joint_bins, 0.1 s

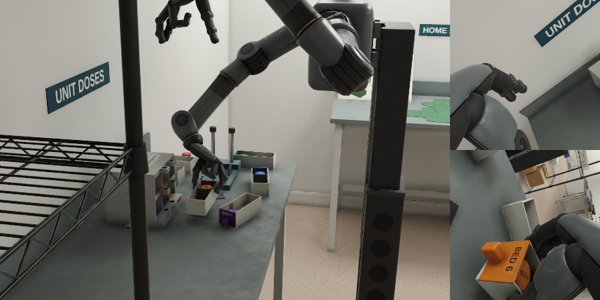R joints 64 9 -105 42 -37 66 12, 427 121 74, 3 51 -86, -100 4 -1, 52, tips 16 12 124, 27 81 125, 6 81 125, -13 41 59. L joints -25 77 68 122 93 -98 16, 375 487 589, 0 0 -100, -100 0 0, 96, tips 17 13 122, 29 -106 123, 6 -107 125, -13 -40 67. Torso joints 883. Base. Camera 8 1807 771, 20 -93 -31, -98 -21 0

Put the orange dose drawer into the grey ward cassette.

132 134 130 138 127 127 133 100 128 128 128 128 128 128 128 128 128 128 128 128 128 128 128 128 128 128 128 255 128 128 128 128 128 128 128 128 128 128 128 128 128 128 128 128
